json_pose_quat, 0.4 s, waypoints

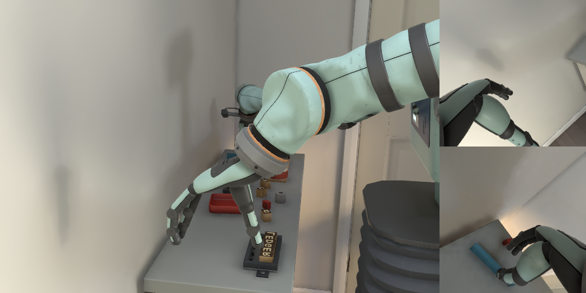R 522 -578 55, 0 0 -100, 17 -99 0, 34, tips 13 17 104, 20 62 105, 6 63 105. L 401 449 233, 0 0 -100, -100 0 0, 81, tips 13 10 103, 18 -89 104, 3 -90 105. Base. Camera 290 988 513, 19 -94 -28, -98 -20 0
{"right": {"position": [0.522, -0.578, 0.055], "rotation": [0.001, -0.996, -0.086, 0.001], "gripper": 0.034, "thumb": [0.013, 0.017, 0.104], "index": [0.020, 0.062, 0.105], "middle": [0.006, 0.063, 0.105]}, "left": {"position": [0.401, 0.449, 0.233], "rotation": [0.001, 0.707, -0.707, -0.001], "gripper": 0.081, "thumb": [0.013, 0.010, 0.103], "index": [0.018, -0.089, 0.104], "middle": [0.003, -0.090, 0.105]}, "base": [0.000, 0.000, 0.000]}

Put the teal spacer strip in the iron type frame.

{"right": {"position": [0.522, -0.576, 0.054], "rotation": [0.000, -0.996, -0.087, 0.001], "gripper": 0.033, "thumb": [0.013, 0.015, 0.104], "index": [0.020, 0.063, 0.105]}, "left": {"rotation": [0.001, 0.708, -0.707, 0.000]}}
